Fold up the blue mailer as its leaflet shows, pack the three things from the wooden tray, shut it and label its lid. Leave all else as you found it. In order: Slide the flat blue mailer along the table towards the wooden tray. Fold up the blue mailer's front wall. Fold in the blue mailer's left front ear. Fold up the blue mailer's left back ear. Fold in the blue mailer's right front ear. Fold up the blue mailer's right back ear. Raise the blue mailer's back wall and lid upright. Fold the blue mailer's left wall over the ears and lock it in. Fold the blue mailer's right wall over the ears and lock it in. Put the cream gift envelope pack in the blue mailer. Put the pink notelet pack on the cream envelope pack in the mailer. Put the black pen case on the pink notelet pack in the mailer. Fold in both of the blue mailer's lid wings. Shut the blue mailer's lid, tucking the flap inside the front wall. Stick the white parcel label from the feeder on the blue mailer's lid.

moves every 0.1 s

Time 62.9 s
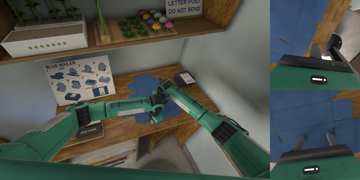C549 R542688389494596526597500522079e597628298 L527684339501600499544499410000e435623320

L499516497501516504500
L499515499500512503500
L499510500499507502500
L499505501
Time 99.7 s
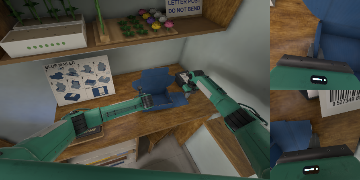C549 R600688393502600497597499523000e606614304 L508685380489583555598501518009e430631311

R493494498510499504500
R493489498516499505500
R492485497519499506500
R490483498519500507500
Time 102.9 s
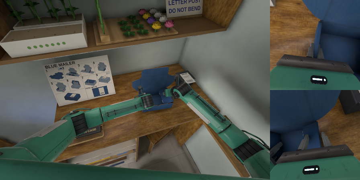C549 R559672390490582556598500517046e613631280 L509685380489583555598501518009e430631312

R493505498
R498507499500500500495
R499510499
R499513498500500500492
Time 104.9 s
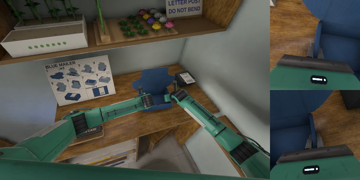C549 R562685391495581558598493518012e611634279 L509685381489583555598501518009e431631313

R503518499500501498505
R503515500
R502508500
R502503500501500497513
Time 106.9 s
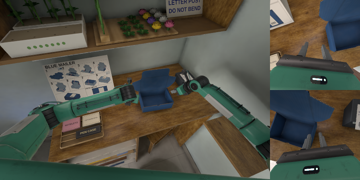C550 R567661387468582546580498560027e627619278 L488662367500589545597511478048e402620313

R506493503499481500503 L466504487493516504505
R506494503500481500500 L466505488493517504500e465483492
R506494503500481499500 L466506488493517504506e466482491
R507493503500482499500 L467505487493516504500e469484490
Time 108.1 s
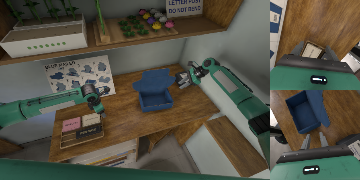C550 R577653392446584506510499599033e622607296 L445669352505599513554509417081e364599297

R508493504500482500500 L465502488493516504506
R504494515500483499500 L465504488493516504500
R500495526499486499500 L467506488494516504500
R494496530499492499500 L477513492496511502500
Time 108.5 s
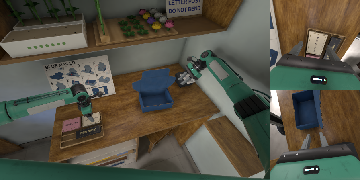C550 R579651400445583491484500599033e611600310 L429672347500600502530502405087e357594292

R491498528500497499500 L488518496498505501500
R494499516 L496512497499502501500e503502503
L500503497
hold
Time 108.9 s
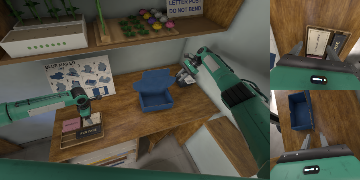C550 R577651406446584490482500598033e599593319 L427677346500600500527500404087e357594291

hold
hold
hold
hold
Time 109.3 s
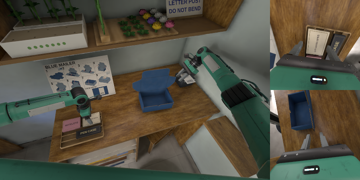C550 R577651407446584490482500598033e599593319 L427677346500600500527500404087e357594291

hold
hold
hold
hold
hold
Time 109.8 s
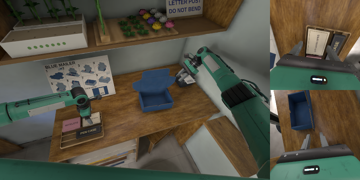C550 R577651407446584490482500598033e599593319 L427677346500600500527500404087e357594291

L500498499
hold
hold
L501500498
L500507495500499500500
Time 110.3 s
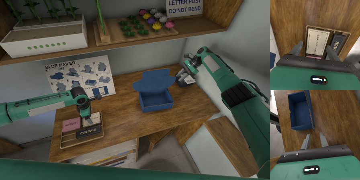C550 R577651407446584490482500598033e599593319 L427676346500600500527500404087e357594291

L499514493
L499517494500499500500
L500516497
L500509499
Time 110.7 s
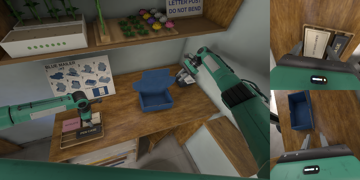C550 R577651407446584490482500598033e599593319 L427684344500600500528500404087e358597290

L501502499
hold
L501499498500500500497
L500499499
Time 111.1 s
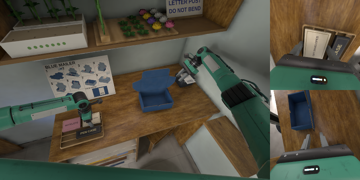C550 R577651407446584490482500598033e599593319 L427684344500600500528500404084e358597290

L500499499500500500497
hold
L500499499500500500497
hold
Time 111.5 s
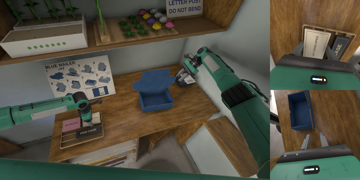C550 R577651407446584490482500598033e599593319 L427684344500600500528500404078e358597290

L500499499500500500497
hold
L501497499501500500497
L501487499501500500497
L505477500500500500497
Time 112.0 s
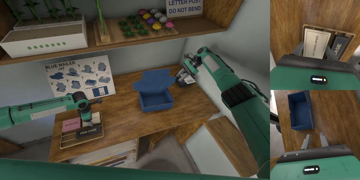C550 R577651407446584490482500598033e599593319 L427682344500600500528500404077e357596290

L521474504500501500497
L538475510500501500497
L549481514500501501497e530510535
L552487515500502501497e536511537
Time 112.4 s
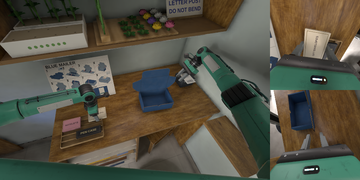C549 R577651407446584490482500598033e599593319 L438673348500600500527500404076e365598300

L552491515500502500497e539511535
L552492515
L552493515500501500497
L552493516500502500500
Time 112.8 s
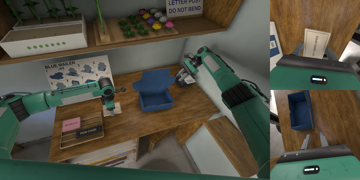C550 R577651406446584490482500598033e599593319 L464669356499600500525500403076e382602313

L552493516
L552493515500501500500
L552492514501502499500
L552491513
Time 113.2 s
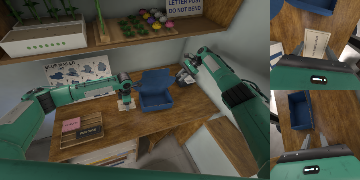C550 R577651406446584490482500598033e599593319 L487666363500600500523500403076e403605324

L551491512501501500500e552497518
L552490512500502500500e554493517
L552493514
L551496517501501500500
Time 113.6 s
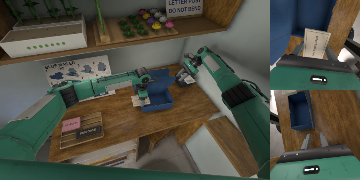C550 R577651406446584490482500598033e599593319 L507663368499600499521499402076e426603331

L549501519501501500500
L547505520501502499500
L539506518
L529505514
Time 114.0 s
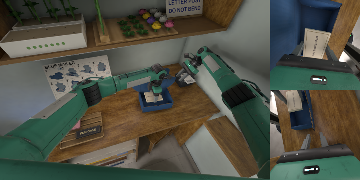C550 R577651406446584490482500598033e599593318 L531665378499600499518500402076e450600331

L514503508
hold
hold
hold
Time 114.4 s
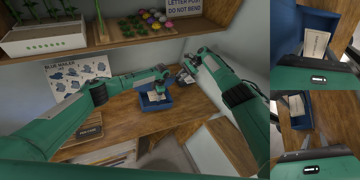C550 R577651406446584490482500598033e599593319 L535666380500600500518500402076e456600330

hold
hold
hold
L498499499
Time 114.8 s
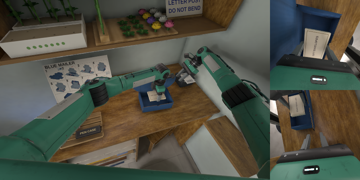C550 R577651406446584490482500598033e599593319 L535666380500600500518500402076e456600330

hold
hold
hold
hold
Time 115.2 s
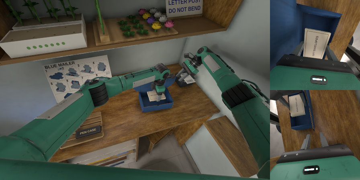C550 R577651406446584490482500598033e599593319 L535666380500600500518500402076e456600330

L499516499
L499534499
L498542498
L498540499e519511489
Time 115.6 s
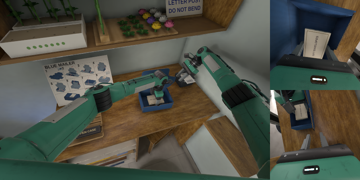C550 R577651406446584490482500598033e599593319 L534681380500600500518500402076e460605327

L499528498
L498515498500500500511
L498505498
hold
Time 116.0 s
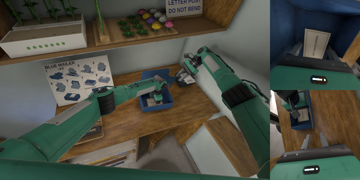C550 R577651406446584490482500598033e599593319 L534688380500600500518500402087e463607325

hold
L499495499
L499480499
L497463498
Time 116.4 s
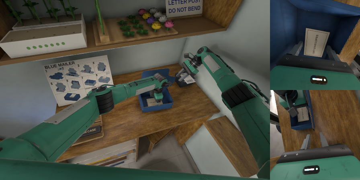C550 R577651406446584490482500598033e598593319 L534682380500600500518500402087e462606326

L492454496
L485453493e472485514
L472464487e460490512
L459477481
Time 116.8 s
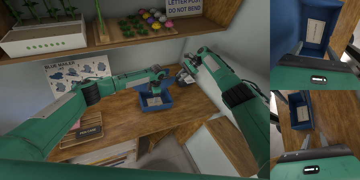C550 R577651406446584490482500598033e598593319 L526664376500600501518501402087e447600331

L452487477500499500500
L450491477
L449495479499499500500
L448498481499498500500
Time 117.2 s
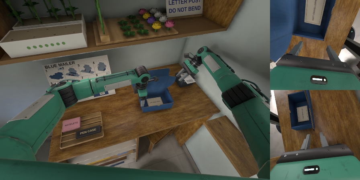C550 R577651406446584490482500598033e599593319 L507661368500600501520501402087e422602330

L448502482e451500488
L447504483499499501500
L448503484
L448503484499499500500
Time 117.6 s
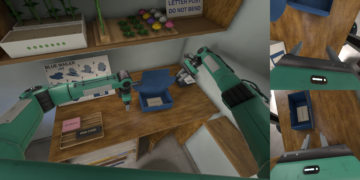C550 R577651406446584490482500598033e599593319 L482662360500600500522500402087e400602323

L448504484
L448504485500499500500
L448504484500498500500
L449504484
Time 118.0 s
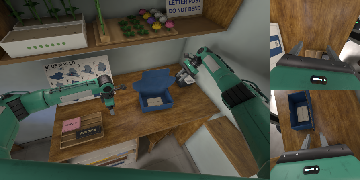C550 R577651406446584490482500598033e599593319 L459664354500600500524500403087e379601312

L449505484e462487473
L450504484500499501500
L450504484
L449505483500499500500
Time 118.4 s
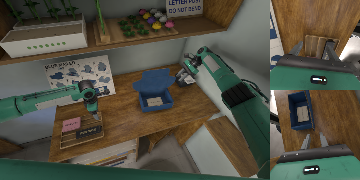C550 R577651406446584490482500598033e599593319 L437667347500600501525501403087e362595298

L449505484500498500500
L450504484
L450503485499499500500
L450504485
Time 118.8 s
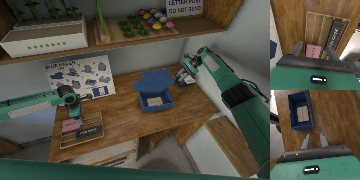C550 R577651407446584490482500598033e599593319 L414669341500600500527500404087e350587283

L450505485500499500500
L453508485
L468514490500499500500
L485518495
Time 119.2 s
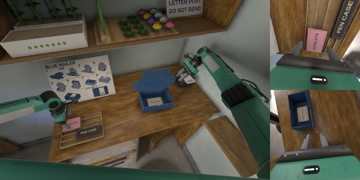C549 R577651407446584490482500598033e599593320 L397674336500600500528500404087e343580271

L496512498
hold
hold
hold
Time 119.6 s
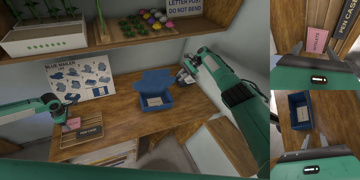C550 R577651407446584490482500598033e599593319 L396676336500600500528500404087e343581271

hold
hold
hold
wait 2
L502499499
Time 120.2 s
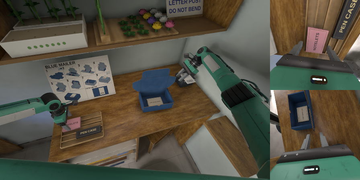C550 R577651407446584490482500598033e599593319 L396676336500600500528500404087e343581271

hold
L502499499
hold
hold
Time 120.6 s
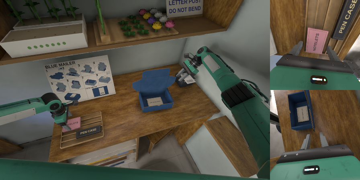C550 R577651407446584490482500598033e599593319 L397676336500600500528500404087e344581271

L502506498
L504514497
L503518498e505508509
L501516499
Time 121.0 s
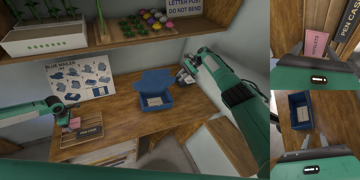C550 R577651407446584490482500598033e599593319 L398683336500600500528500404087e345583273

L501508499
L501502498
hold
L500499499501500501497
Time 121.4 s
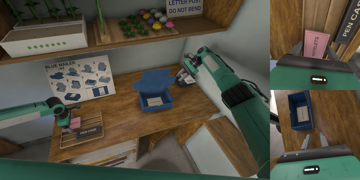C550 R577651407446584490482500598033e599593319 L398684335500600500528500404087e345584273

hold
L501499499500500500497
L501499499500500500497
L501498499500500500497
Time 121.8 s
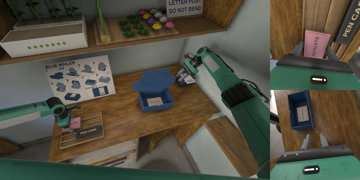C550 R577651407446584490482500598033e599593319 L398684335500600500528500404080e345584273

L501498499500500500497
L501499499500500500497
L500499499500500500497
L500499499500500500497
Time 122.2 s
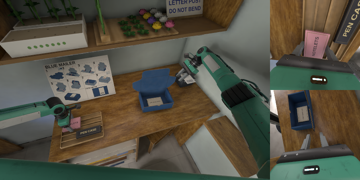C550 R577651407446584490482500598033e599593319 L398684335500600500528500404074e345584273

L501499499500500500497
L501499499500500500497
hold
L501499499500500500497
L501499499500500500497
L501497499500500500497
L501488499500500500497
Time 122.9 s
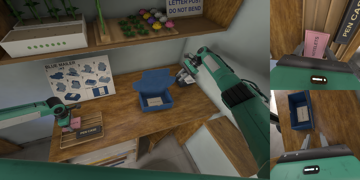C550 R577651407446584490482500598033e599593319 L398684335500600500528500404072e345584273

L504478500500500500497
L520474505500500500497
L536475509500501500497
L547481513500501500497
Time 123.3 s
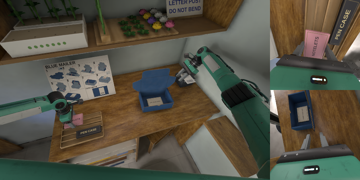C549 R577651407446584490482500598033e599593320 L406674338500600500527500404072e346584276

L550488515500501500497
L552491515
L550492515500501500500e527518537
L551493514e530516538
